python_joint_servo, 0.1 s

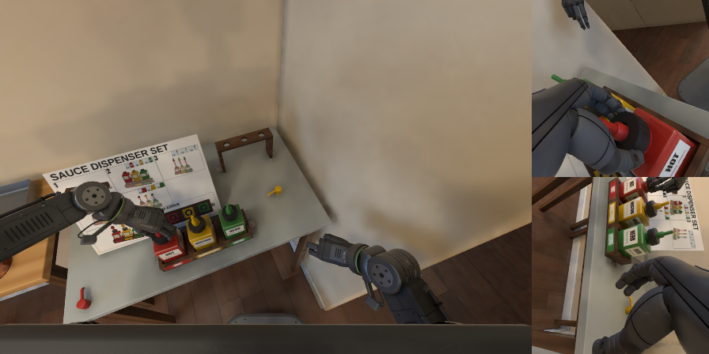R joints -31 23 -6 132 38 -58 -69, 313 -161 151, 40 -11 -91, 26 97 0, 62, tips 12 2 104, 20 77 105, 5 76 105, -8 34 55, -18 33 50. L joints 20 70 -51 101 104 -55 -84, 357 296 152, 0 1 -100, 3 100 1, 40, tips 14 -13 104, 20 -66 105, 5 -67 105, -8 -34 48, -18 -34 44. Torso joints 930. Base. Head 0 55. Camera 124 1 769, 57 0 -82, 0 -100 0
right.servo_j([-0.546, 0.399, -0.099, 2.299, 0.655, -1.012, -1.205])
right.gripper.move(0.062)
right.move_thumb(0.012, 0.002, 0.104)
right.move_index(0.020, 0.077, 0.105)
right.move_middle(0.005, 0.076, 0.105)
right.move_ring(-0.008, 0.034, 0.055)
right.move_little(-0.018, 0.033, 0.050)
left.servo_j([0.349, 1.229, -0.891, 1.763, 1.819, -0.963, -1.461])
left.gripper.move(0.040)
left.move_thumb(0.014, -0.013, 0.104)
left.move_index(0.020, -0.066, 0.105)
left.move_middle(0.005, -0.067, 0.105)
left.move_ring(-0.008, -0.034, 0.048)
left.move_little(-0.018, -0.034, 0.044)
torso.move(0.930)
base.move(0.000, 0.000, 0.000)
head.move(0.001, 0.960)

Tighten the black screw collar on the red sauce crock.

right.servo_j([-0.548, 0.399, -0.099, 2.299, 0.655, -1.011, -1.206])
left.servo_j([0.461, 1.165, -0.956, 1.689, 1.823, -1.163, -1.658])
left.gripper.move(0.025)
left.move_thumb(0.015, -0.037, 0.099)
left.move_index(0.019, -0.053, 0.103)
left.move_middle(0.005, -0.054, 0.102)
left.move_ring(-0.008, -0.035, 0.048)
